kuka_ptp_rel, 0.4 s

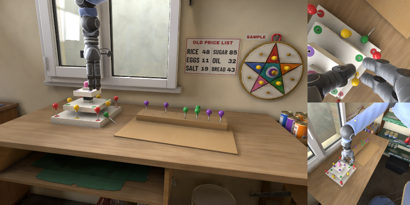R joints 112 26 -114 110 -70 14 -38, 707 -71 1032, -1 0 -100, -86 -51 1, 9, tips 0 -17 176, 15 15 178, -15 15 178. Torso joints 740. Base. Camera -104 -498 1196, 95 18 -26, 19 -98 2

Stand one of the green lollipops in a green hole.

PTP_REL {A1 -1.47, A2 4.44, A3 1.04, A4 0.13, A5 1.59, A6 1.10, A7 3.24}
GRIP(15.8)
SET_thumb({thumb_x 0.0, thumb_y -1.7, thumb_z -0.1})
SET_index({index_x 0.0, index_y 1.1, index_z 0.3})
SET_middle({middle_x 0.0, middle_y 1.7, middle_z -0.2})
